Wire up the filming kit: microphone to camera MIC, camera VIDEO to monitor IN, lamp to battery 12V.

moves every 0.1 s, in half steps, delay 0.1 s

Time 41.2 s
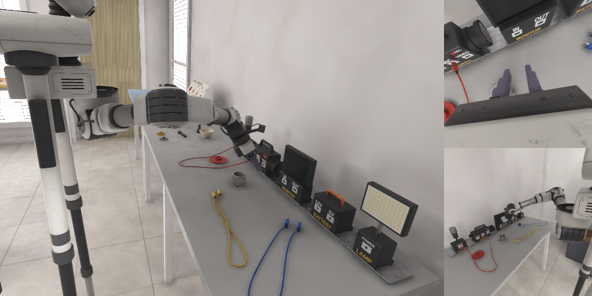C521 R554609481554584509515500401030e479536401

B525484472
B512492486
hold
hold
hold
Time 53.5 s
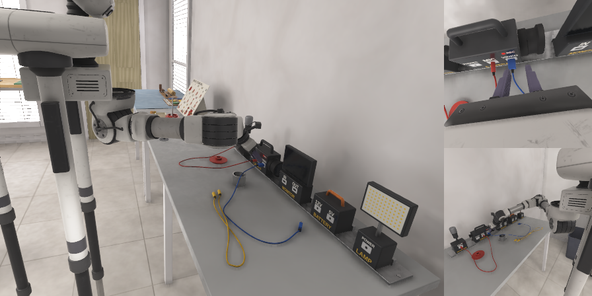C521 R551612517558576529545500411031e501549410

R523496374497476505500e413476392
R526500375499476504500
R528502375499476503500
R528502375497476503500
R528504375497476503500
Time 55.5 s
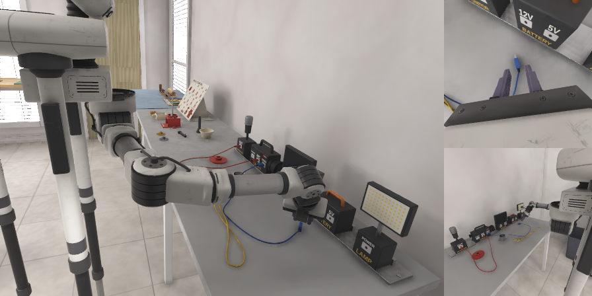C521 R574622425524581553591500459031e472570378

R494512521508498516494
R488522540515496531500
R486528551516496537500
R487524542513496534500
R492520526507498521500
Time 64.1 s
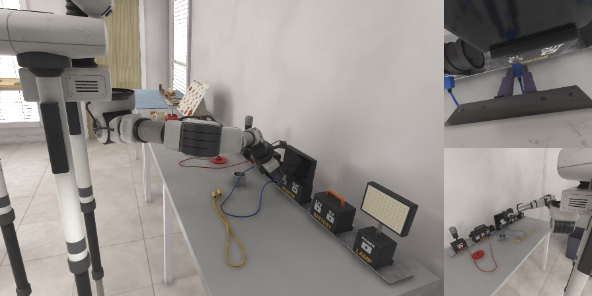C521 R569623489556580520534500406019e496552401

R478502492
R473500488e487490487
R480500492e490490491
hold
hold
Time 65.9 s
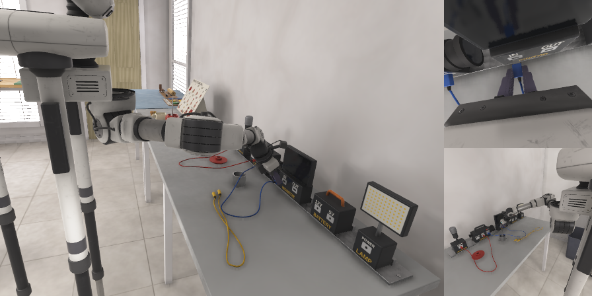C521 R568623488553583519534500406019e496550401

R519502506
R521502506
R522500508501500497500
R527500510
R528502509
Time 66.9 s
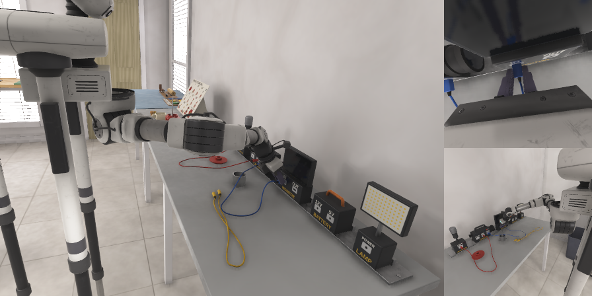C521 R571623490552583520535500406019e497551403

hold
hold
R497500499500500500512
hold
hold
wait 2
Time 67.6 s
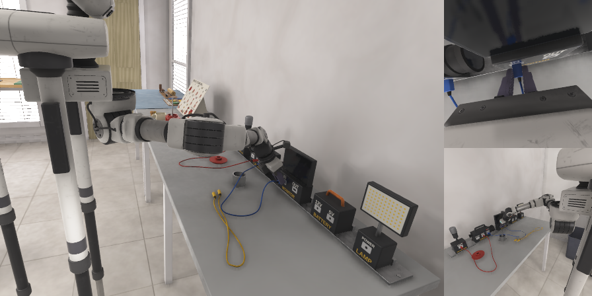C521 R571623490553582520535500406019e497551403

hold
R493490498500498500500
R481472494500492500500
R458454487500480500500
R432444479500464500500
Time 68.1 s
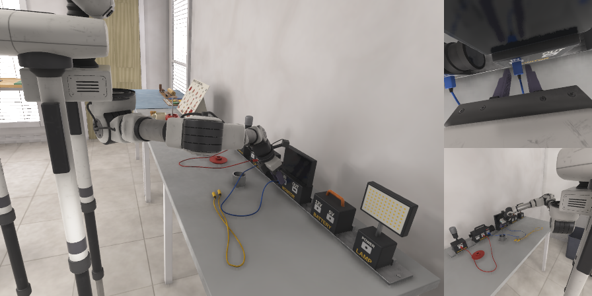C521 R569620489552583522539500408031e494548399

R413450472499450503500
R408464470499442503500
R410482471501438502500
R413496472501436502500
R415502472501436502500
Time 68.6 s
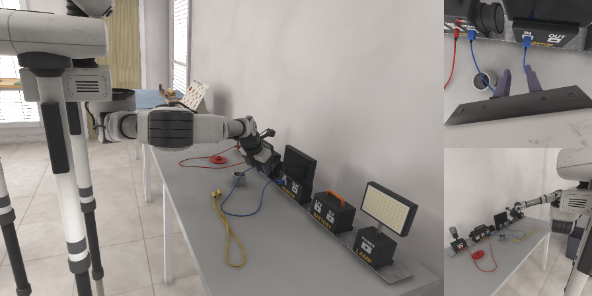C521 R547610481537583542575500434031e475545382

R413504472501436502500
R413508472501436502500
R411516475499434503500
R412528483499436503500
R413542493501442502500
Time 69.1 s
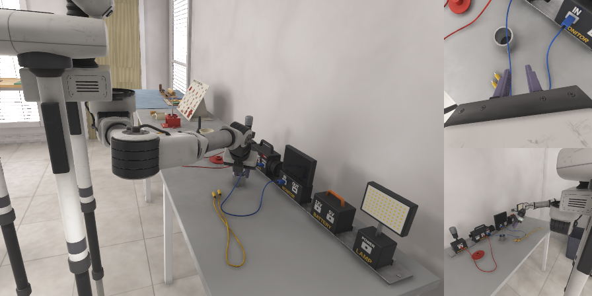C521 R526612474509583555599500484031e462557373

R427550503501454502500
R453546510500472500500
R477532512500486500500
R492514507
R498504501
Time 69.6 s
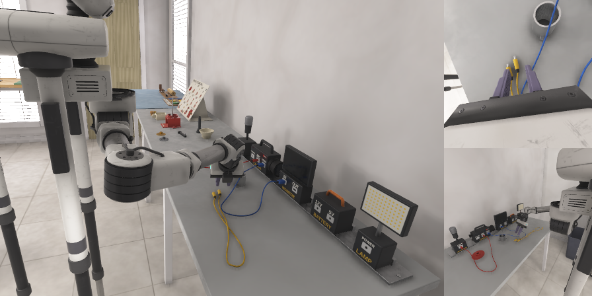C521 R513622476494583556599500512031e462565372

hold
hold
R498510507498498501485
R496520514498496501500
R495528516500496500500
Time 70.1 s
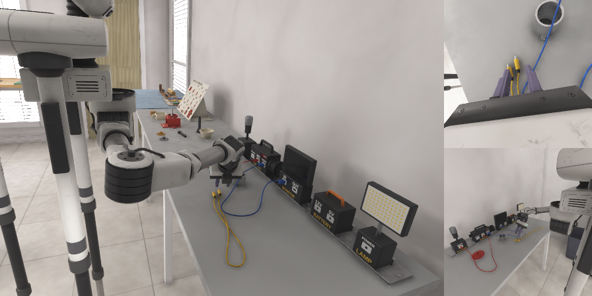C521 R512623477493583555599500513031e463565373

R495530516500496500500
R492530515
R494532515500498500500
R496532514
R498528513
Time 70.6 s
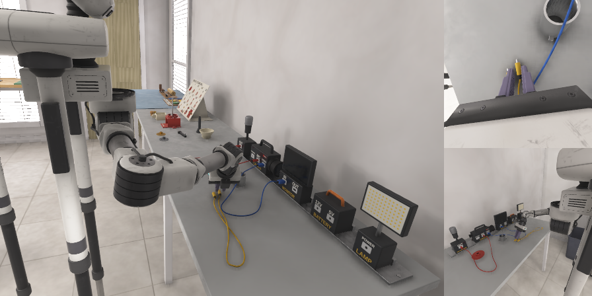C521 R511630480491583555599500515016e466568375

R499518509
hold
hold
R499500498500500500484
hold
hold
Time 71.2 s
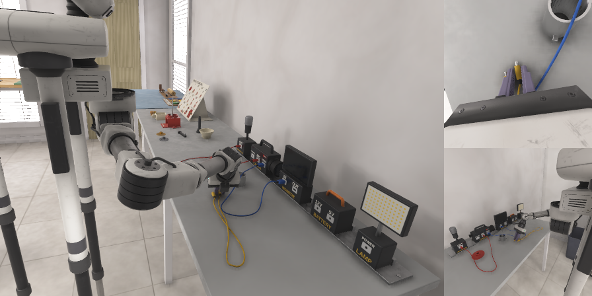C521 R510634482491583555599500516016e467570375

hold
hold
hold
R500496500
R502478499500502500500
R505452496500508500500
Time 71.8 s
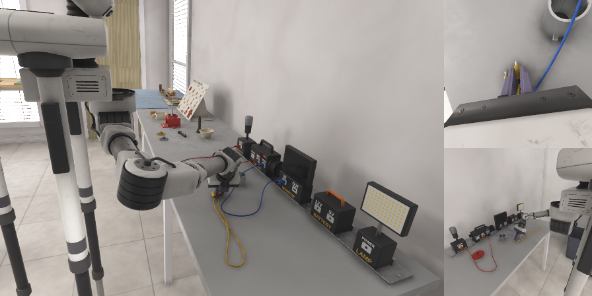C521 R510633482491583555599500516010e467569375

R516424484500516500500
R529408467500526500500
R554418440500534500500
R575444414500540500500
R588472399500542500500
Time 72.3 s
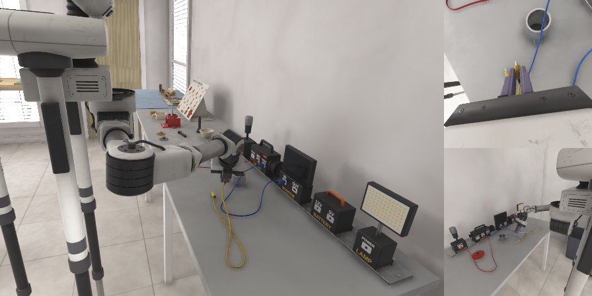C521 R518615473503583556600500495010e459559371

R593490393498540501500
R594500390498540501500
R594502390497540499500
R594502390497542499500
R594500390497540499500
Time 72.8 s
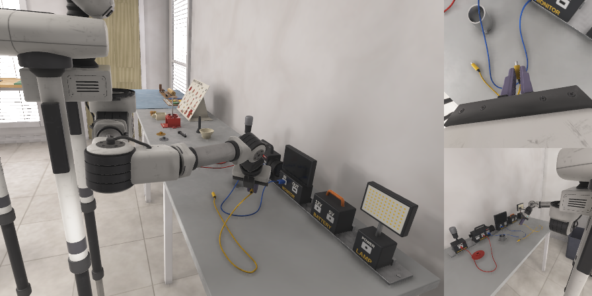C521 R540613449519583552593501464010e454558369

R594500390499540498500
R593500389499540498500
R593500389497542499500
R594498390498542501500
R594498390498540501500
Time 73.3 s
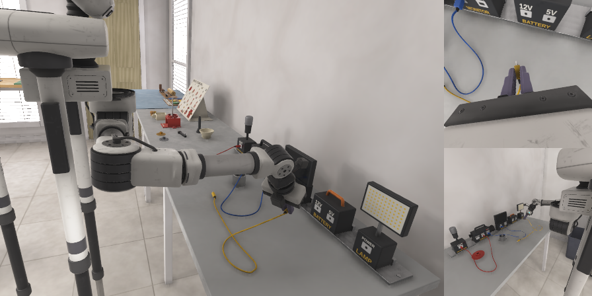C521 R566613418537584540572500431010e459558372

R592500391497540499500
R592508397497540499500
R591518413497540499500
R582540447497534499500
R569556485497526499500
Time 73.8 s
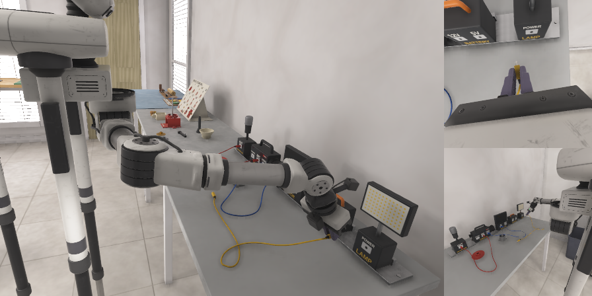C521 R587614395547584526548501412010e470559377

R554548509499516498500
R543526515
R525510511
hold
R501500502
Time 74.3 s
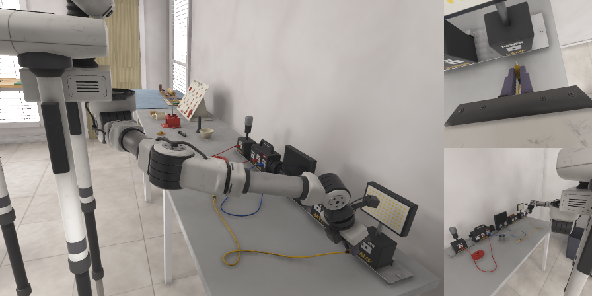C521 R600623394550584519536500407010e481563385

hold
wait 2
R514500504500502500500
R528502508
R533502510
R530502509
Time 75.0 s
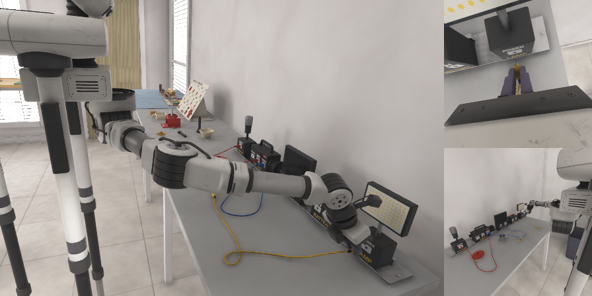C521 R603624395550584519535500406010e485564388

R526500508499500498500
R524500509
R524500509501500496500
R527500510
R524500509
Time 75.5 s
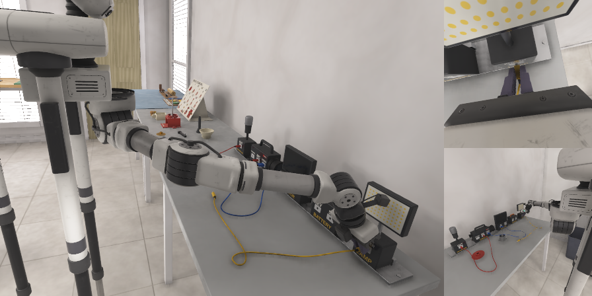C521 R608624396550584519536500407010e490565393

hold
R508500504501502496500
R500500500499502498500
R497500499
R498500501500500500500
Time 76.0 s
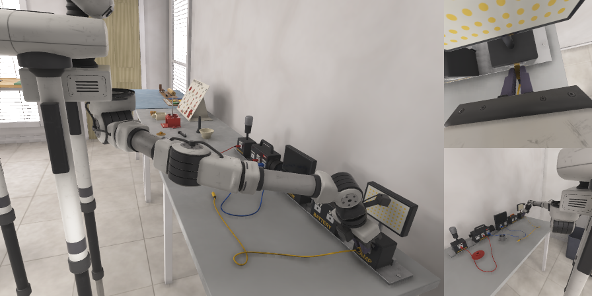C521 R608624397550584519535500406010e489565392

R498500501
hold
hold
R498500501500500500521
hold
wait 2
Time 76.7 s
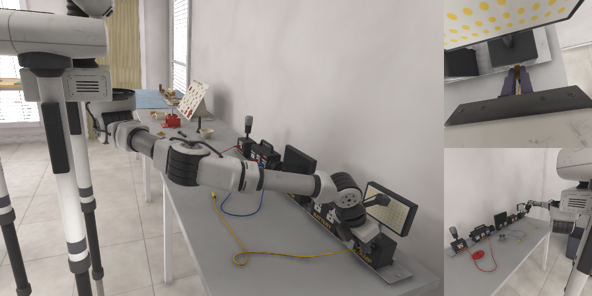C521 R608624397551584519535500406018e489565392

hold
hold
R495488497500498500500
R484470495500494500500
R462446500501484502500
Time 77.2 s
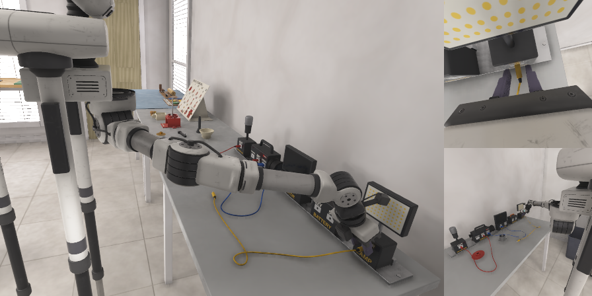C521 R607622396550584519536500407031e489565392

R437426508501474502500
R415426529500464500500
R396446554500456500500
R387472578501452502500
R385490591501450502500
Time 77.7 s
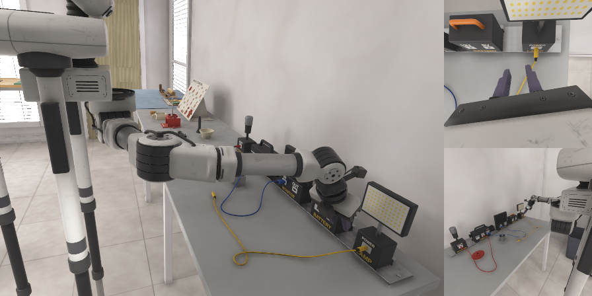C521 R588607403543584532560499420031e475557380

R385500598501448502500
R385504598501448502500
R385504598501450504500
R384504596501450504500
R384502596503448501500
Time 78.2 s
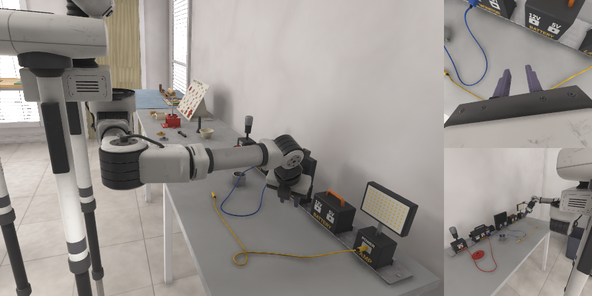C521 R556607429523585547590500456031e458558371

R384502596503448501500
R384504596501450502500
R384504596501450502500
R386510593501450502500
R388520594501450502500
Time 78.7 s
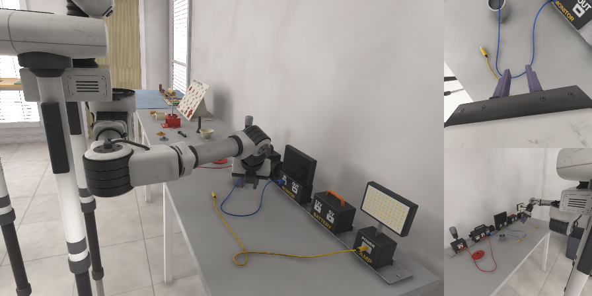C521 R527608452501585553600499498031e454561369

R401540590501456502500
R421558579501464502500
R444562561501474502500
R465550541501484502500
R482532523500492500500
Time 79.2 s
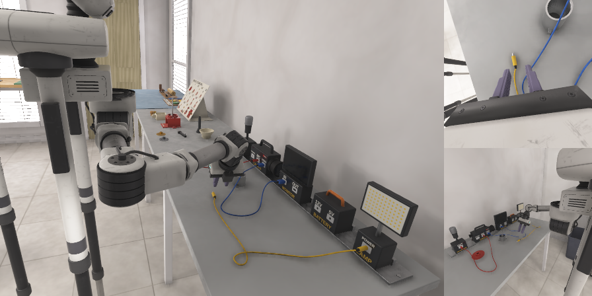C521 R509620470486585551597501526031e459567372

R493516511
R499504503
hold
hold
R496514506
R490528514500502500500
